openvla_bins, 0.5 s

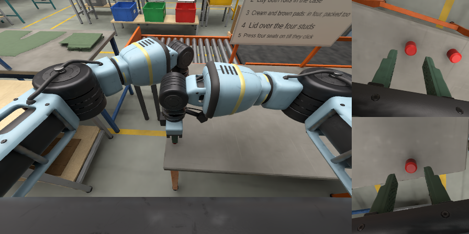R -3 64 471, 1 60 80, -1 80 -60, 42. L 13 -81 579, 0 60 80, 0 -80 60, 40. Base. Head 0 53. Camera 478, 0 -60 -80

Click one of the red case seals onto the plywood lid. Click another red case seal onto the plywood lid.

129 134 137 128 128 128 97 129 134 137 128 128 128 94 128 128 128 128 128
